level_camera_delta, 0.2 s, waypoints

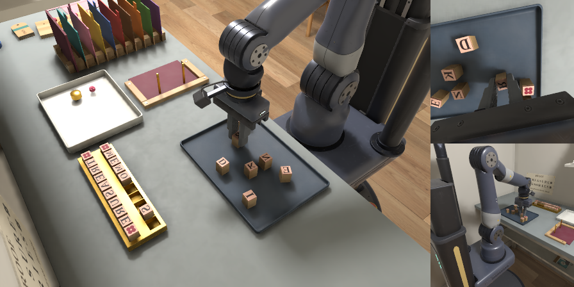R 52 562 538, 0 100 0, -68 0 73, 19. Base. Camera 1390, 0 74 68, 100 0 0

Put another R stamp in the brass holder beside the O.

R498468498500500500496 B500500500
